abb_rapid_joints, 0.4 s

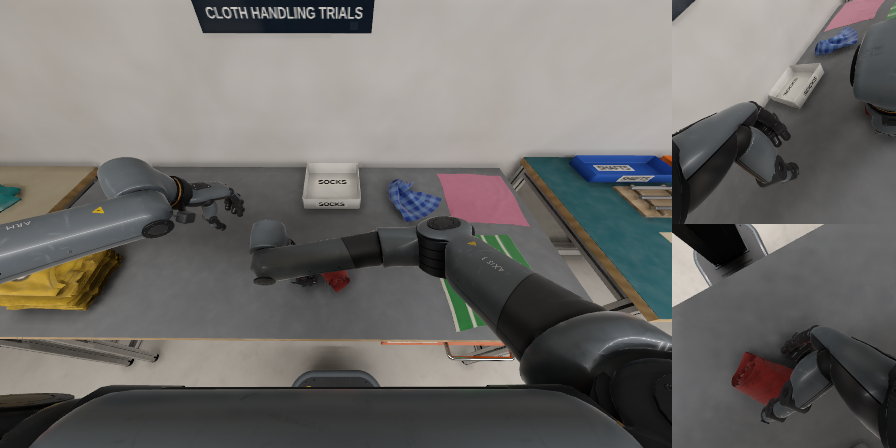R joints 62 9 -86 89 55 -97 -19, 425 48 853, 32 -76 -57, -23 52 -82, 85, tips 17 -5 124, 28 97 125, 6 97 124, -17 98 121. L joints 8 97 -23 134 67 -40 29, 493 275 1009, 1 0 -100, -89 45 -1, 36, tips 17 -21 123, 26 -73 125, 6 -73 125, -15 -73 121. Torso joints 708. Base. Head 0 52. Camera 125 0 1455, 62 0 -79, 0 -100 0
T_ROB_R: MoveAbsJ [62.4,9.3,-85.8,89.0,55.4,-97.5,-19.1], vmax, fine, tool0;
T_ROB_R: g_MoveTo 85.0;
T_ROB_R: Set_thumb [16.6,-4.7,123.8];
T_ROB_R: Set_index [28.1,96.6,124.5];
T_ROB_R: Set_middle [5.6,97.0,124.1];
T_ROB_R: Set_ring [-17.2,98.1,120.9];
T_ROB_L: MoveAbsJ [8.4,97.3,-23.2,134.0,66.8,-39.5,28.7], vmax, fine, tool0;
T_ROB_L: g_MoveTo 36.2;
T_ROB_L: Set_thumb [17.0,-20.5,123.4];
T_ROB_L: Set_index [25.9,-73.3,125.0];
T_ROB_L: Set_middle [5.6,-73.1,124.8];
T_ROB_L: Set_ring [-14.9,-73.4,121.4];
Set_torso [707.7];
Set_base [0.0,0.0,0.0];
Set_head [-0.1,52.0];

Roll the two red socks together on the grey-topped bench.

T_ROB_R: MoveAbsJ [61.5,10.1,-82.8,91.5,56.5,-95.6,-19.4], vmax, fine, tool0;
T_ROB_R: g_MoveTo 91.9;
T_ROB_R: Set_thumb [16.8,-4.6,123.4];
T_ROB_R: Set_index [28.9,102.8,123.1];
T_ROB_R: Set_middle [5.6,106.3,122.7];
T_ROB_R: Set_ring [-17.2,97.3,120.7];
T_ROB_L: MoveAbsJ [8.4,97.3,-23.1,134.0,66.8,-39.6,28.7], vmax, fine, tool0;
T_ROB_L: g_MoveTo 36.4;
T_ROB_L: Set_thumb [17.0,-20.6,123.4];
T_ROB_L: Set_index [26.0,-73.2,125.0];
T_ROB_L: Set_middle [5.6,-73.0,124.8];
T_ROB_L: Set_ring [-15.4,-73.6,121.4];
Set_head [0.0,52.0];
